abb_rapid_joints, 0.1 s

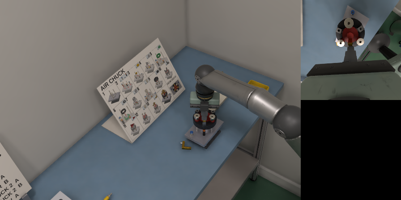R joints -39 34 -36 74 20 77 43, 598 172 164, 0 1 -100, -63 -77 -1, 0. Torso joints 435. Base. Camera -197 790 1256, 65 -31 -70, -51 -85 -9
MoveAbsJ [-39.1,34.4,-35.7,74.3,20.1,77.2,43.0], vmax, fine, tool0;
g_MoveTo 0.0;
Set_torso [435.1];
Set_base [0.0,0.0,0.0];

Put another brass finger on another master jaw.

MoveAbsJ [-38.8,34.6,-35.2,72.8,19.4,78.8,41.3], vmax, fine, tool0;
g_MoveTo 0.1;
Set_base [-0.1,0.2,0.0];
